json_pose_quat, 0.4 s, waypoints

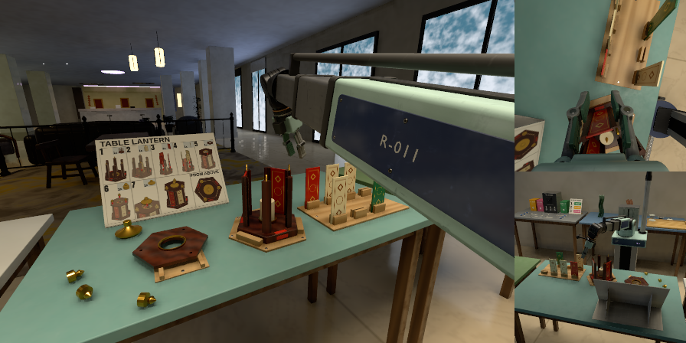R 736 -236 223, 10 -40 -91, -97 -24 0, 36. Camera 102 209 365, 87 -42 -26, -43 -90 -2
{"arm": {"position": [0.736, -0.236, 0.223], "rotation": [0.131, 0.769, -0.603, 0.168], "gripper": 0.036}}

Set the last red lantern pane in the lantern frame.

{"arm": {"position": [0.742, -0.302, 0.198], "rotation": [0.150, 0.694, -0.687, 0.153]}}
